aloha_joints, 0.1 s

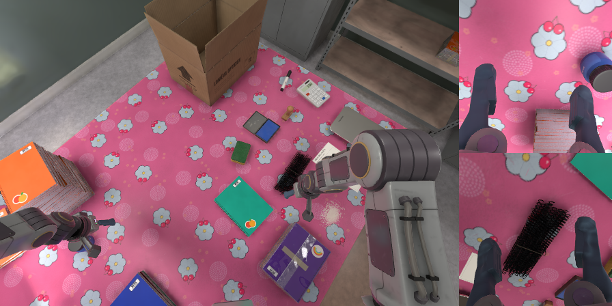R joints 110 4 -6 109 -4 -1 -6, 324 -260 563, 0 0 -100, 0 100 0, 72. L joints 123 50 -8 108 17 -4 -24, 269 415 580, 0 -1 -100, -42 91 -1, 72. Torso joints 648. Base. Camera 216 -5 1297, 36 -3 -93, -9 -100 0
[2.151, 0.867, -0.136, 1.889, 0.300, -0.064, -0.415, 1.00, 1.915, 0.069, -0.099, 1.900, -0.071, -0.016, -0.097, 1.00, 0.648, 0.000, 0.000, 0.000]

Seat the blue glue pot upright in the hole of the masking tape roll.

[2.191, 0.968, -0.275, 1.738, 0.246, -0.170, -0.511, 1.00, 1.915, 0.068, -0.099, 1.900, -0.070, -0.016, -0.097, 1.00, 0.648, 0.000, 0.000, 0.000]
